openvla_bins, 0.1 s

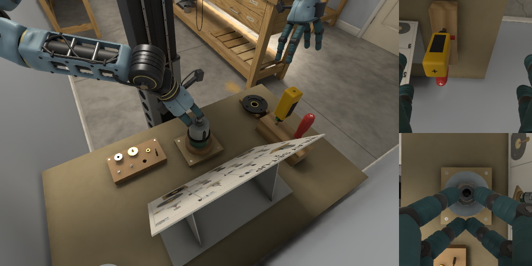R -20 -52 583, 38 34 86, 51 70 -50, 11, tips 18 -12 132, 19 15 131, -19 7 130, -19 -7 130. L 295 -243 591, 15 78 61, 83 -43 35, 112, tips 19 66 131, 19 -66 131, -19 -66 131, -19 66 131. Base. Camera 1442, 2 -60 -80

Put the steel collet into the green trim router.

128 128 128 128 128 128 0 128 128 128 128 128 128 128 128 128 128 128 128 128 128 128 128 128 128 255 128 128 128 128 128 128 128 128 128 128 128 128 128 128 128
